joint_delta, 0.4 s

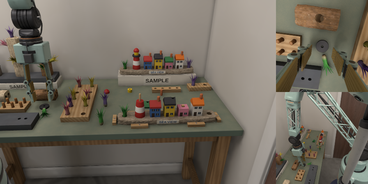R joints -41 38 131 -1 15 -1, 437 349 62, -6 -6 -100, 68 -73 0, 62. Torso joints 144. Base. Camera 55 -567 544, 67 58 -46, 66 -76 -1

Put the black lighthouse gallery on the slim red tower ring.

R502504498506497492491 B500500500
